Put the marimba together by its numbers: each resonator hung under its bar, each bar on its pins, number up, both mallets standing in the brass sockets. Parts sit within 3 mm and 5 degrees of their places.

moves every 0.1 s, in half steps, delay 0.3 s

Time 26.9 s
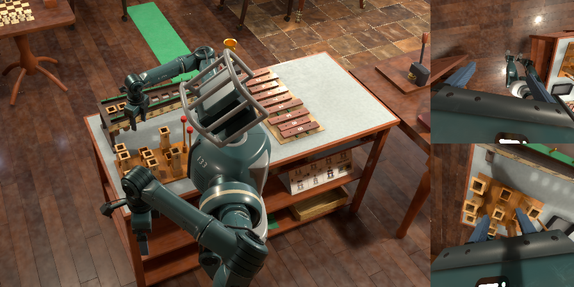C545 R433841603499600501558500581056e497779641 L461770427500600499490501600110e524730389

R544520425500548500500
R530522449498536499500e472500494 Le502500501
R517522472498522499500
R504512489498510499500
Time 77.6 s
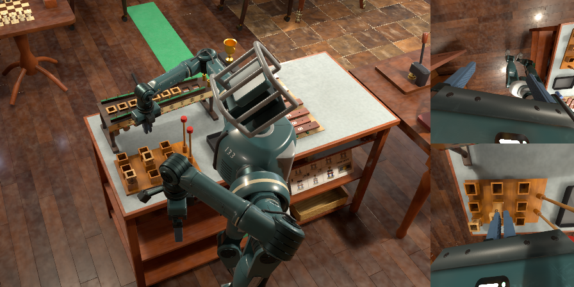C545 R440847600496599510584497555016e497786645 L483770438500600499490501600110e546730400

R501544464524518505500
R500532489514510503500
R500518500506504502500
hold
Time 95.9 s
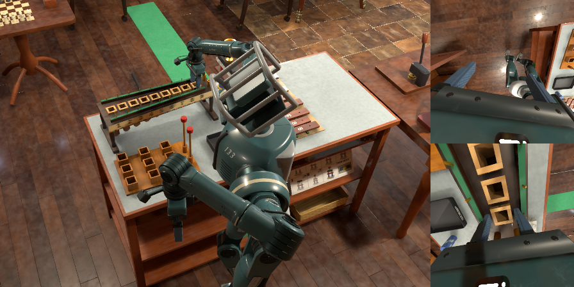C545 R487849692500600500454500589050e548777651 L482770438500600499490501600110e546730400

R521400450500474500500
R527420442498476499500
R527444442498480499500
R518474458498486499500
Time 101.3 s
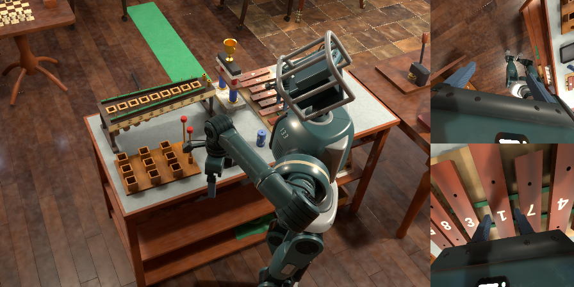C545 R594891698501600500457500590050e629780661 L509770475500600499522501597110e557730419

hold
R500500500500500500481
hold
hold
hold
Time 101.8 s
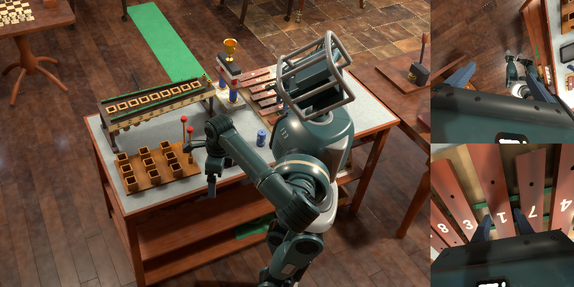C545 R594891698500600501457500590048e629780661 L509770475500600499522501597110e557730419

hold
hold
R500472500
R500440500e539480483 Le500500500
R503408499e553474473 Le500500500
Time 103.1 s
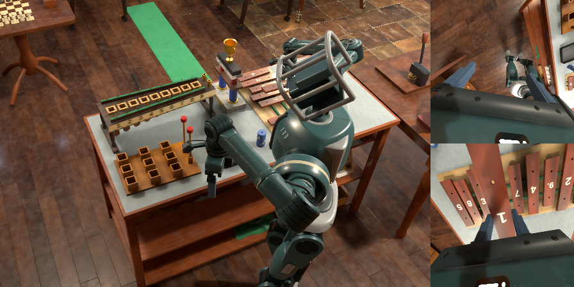C545 R594843698500600501457499590039e649771649 L509770475500600499522501597110e557730419

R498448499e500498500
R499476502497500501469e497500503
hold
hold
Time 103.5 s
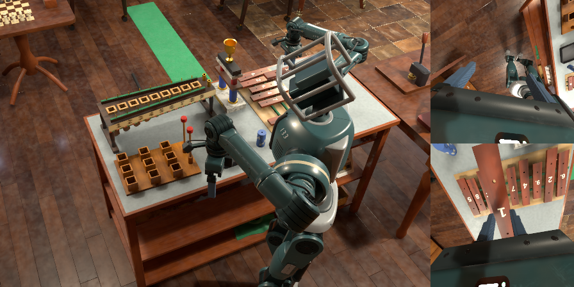C545 R594824698501600501457499590031e650768647 L509770475500600499523501597110e557730419

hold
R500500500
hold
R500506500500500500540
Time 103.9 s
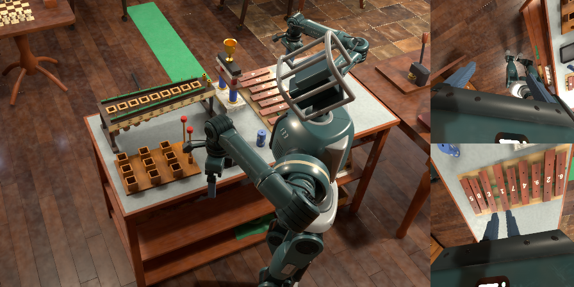C545 R594823698500600500457500590008e650768647 L509770475500600499522501597110e557730419

R500528500500500500540
R500556500500500500540
R500584500500500500537
R500604500e493514508
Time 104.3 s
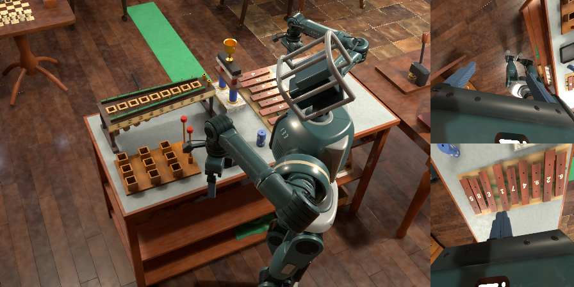C545 R594824698500600500457500590008e650768647 L509770475500600499522501597110e557730419

R500612500e486520514
R500614500e480518518
R500614500e472518523
R500614500e467520526
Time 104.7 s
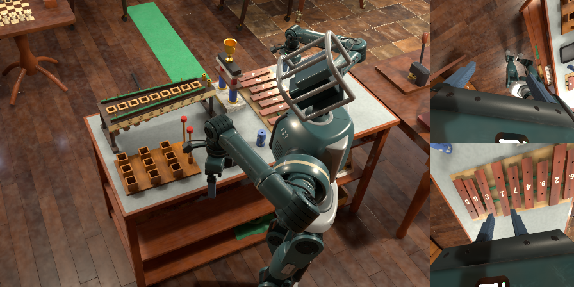C545 R594844698500600500457500590044e648771649 L509770475500600499522501597110e557730419

R500606500e459520529
R500592500e460514526
R500564500e469514520
R500536500
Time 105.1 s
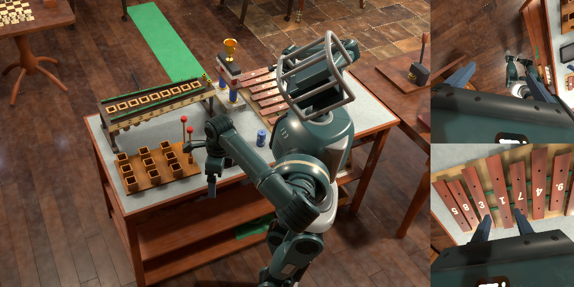C545 R594873698500600500457500590050e640776655 L509770475500600499522501597110e557730419

R500514500
hold
hold
hold
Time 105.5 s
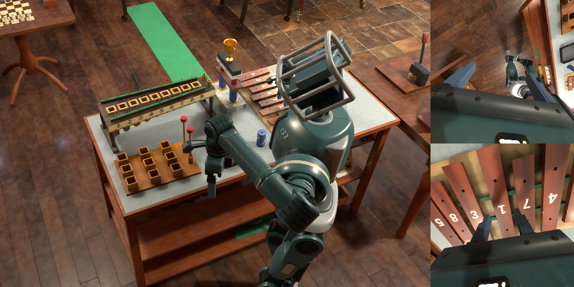C545 R595882698500600500457500590050e635778658 L509770475500600499523501597110e557730419

hold
R501524498
R501544498
R497544501e461502519
R499534502e461498517
R502520501
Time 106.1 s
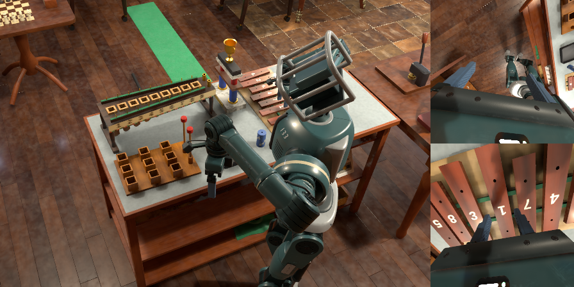C545 R595886698500600500457500590050e632778660 L509770475500600499522501597110e557730419

hold
hold
R500500500500500500481
hold
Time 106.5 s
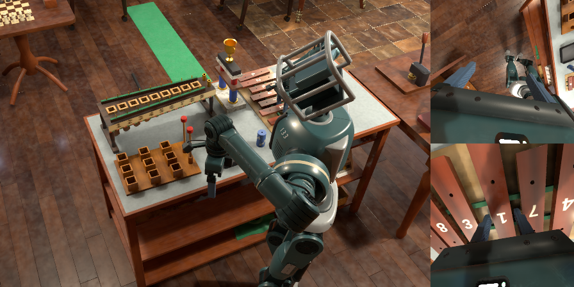C545 R595892698500600500457500590050e626779662 L509770475500600499522501597110e557730419

hold
hold
hold
hold
hold
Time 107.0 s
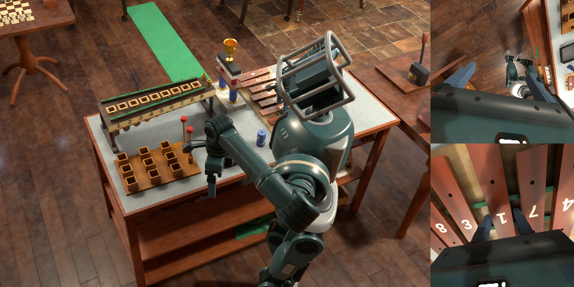C545 R595892698500600500457500590040e626779662 L509770475500600499522501597110e557730419

hold
R499472497e518486492 Le500500500
R499438497e541474481
R503406499
R500382500
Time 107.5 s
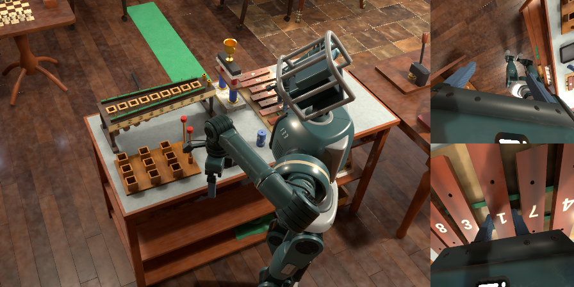C545 R594890698500600500457500590039e628777662 L509770475500600499522501597110e557730419

R502372501
R501370498e553472462
R501370498e543480467
R501370498e532478472
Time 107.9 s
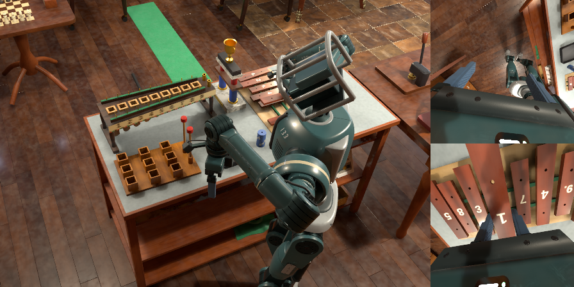C545 R595865698500600500457500590039e641769654 L509770475500600499522501597110e557730419

R499374497e521478478
R498384499e515480482
R499414497e508488490
R500448500e504494495
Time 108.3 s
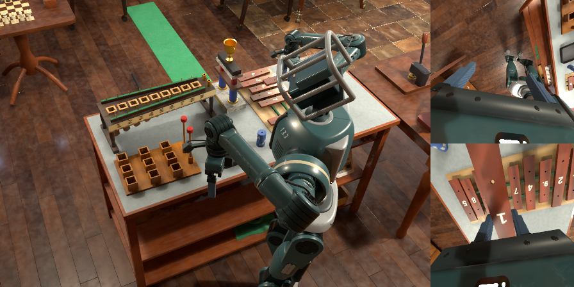C545 R595836698500600501457499590039e649764647 L509770475500600499522501597110e557730419

R500476500
hold
hold
hold
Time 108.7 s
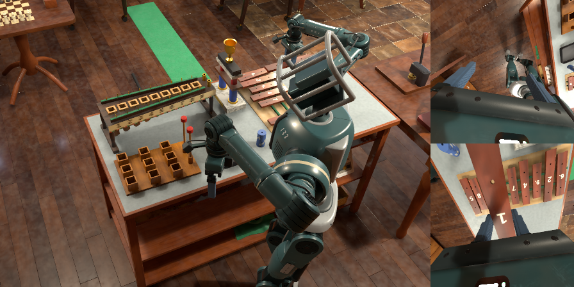C545 R595823697500600500457500590039e650762646 L509770475500600499522501597110e557730419

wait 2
B504504503
B510510508
B518518513
R494496498 B524524517
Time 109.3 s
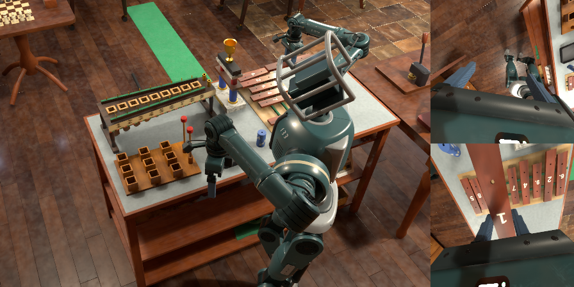C545 R594823697500600500457500590039e649762646 L509770475500600499522501598110e557730419

B528529520
B531531523
B532533524
B531532524
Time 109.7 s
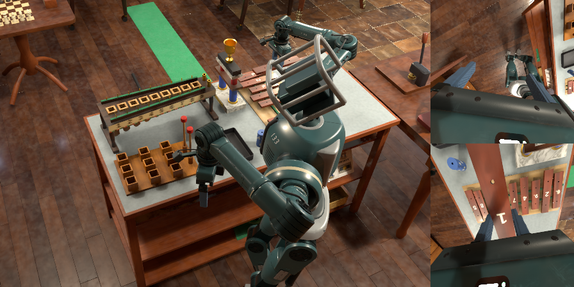C545 R573823689500600500452500588039e631762641 L500770462500600499517501598110e550730409

B529530522
B526526519
B521521515
B514514511
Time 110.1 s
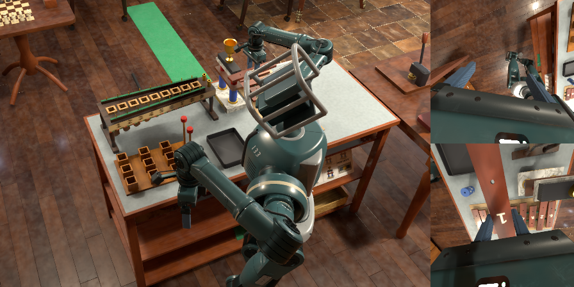C545 R542823674500600500445500584039e606762632 L487770442500600499509501600110e543730395

B507507505
B506501503
B514500507
B528501514
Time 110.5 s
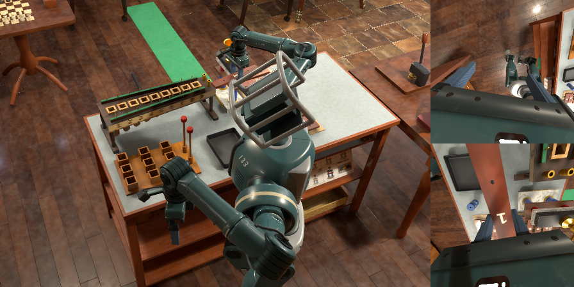C545 R531823669500600500443500582039e594762627 L483770435501600500507500600110e539730388

B542503521
B552504526
B557505528
B558505528
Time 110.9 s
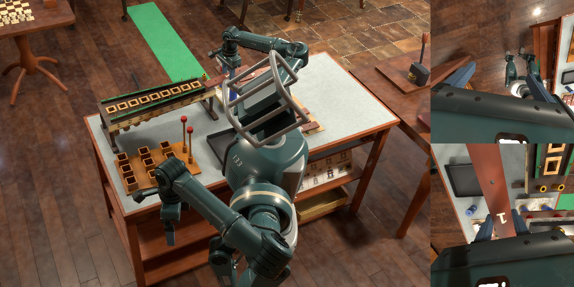C545 R515823668500600500440500580039e579762629 L475770433500600499503501600110e533730388

B554504526
B546503522
B535503517
B521502511
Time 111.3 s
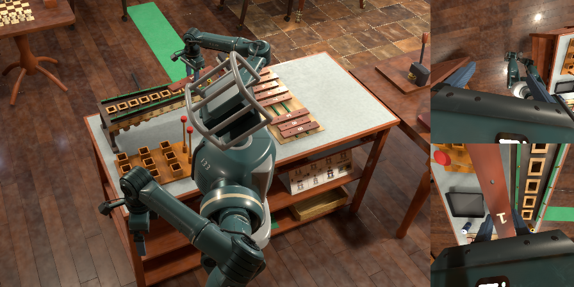C545 R475823663500600500433500575039e542762629 L455770425500600499494501600110e518730385

hold
hold
hold
hold
